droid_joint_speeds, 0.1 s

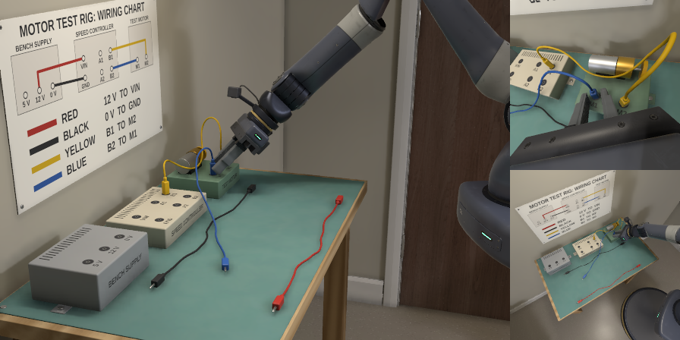R joints 29 51 83 78 24 -101, 644 -220 60, 72 6 -70, 8 -100 0, 24. Torso joints 463. Base. Camera 730 1176 524, -11 -94 -32, -99 12 -1

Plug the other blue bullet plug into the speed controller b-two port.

[0.04, -0.11, 0.10, -0.05, 0.03, 0.02, 0.78, 0.000, 0.000, 0.000, 0.00]
